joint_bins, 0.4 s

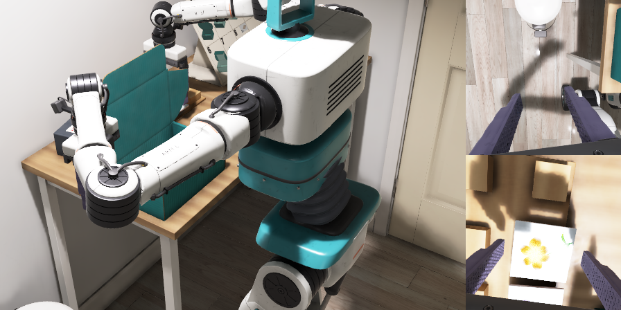R joints 83 27 -93 56 -92 82 -58, 599 -235 74, -1 0 -100, -100 4 1, 115. L joints 87 86 -79 129 -85 97 -131, 321 362 198, 0 1 -100, 11 -99 -1, 64. Torso joints 373. Base. Camera -549 1179 1106, 45 -69 -57, -84 -54 0

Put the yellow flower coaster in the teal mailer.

126 124 127 126 127 126 130 230 128 128 128 128 128 128 128 128 128 128 128 128
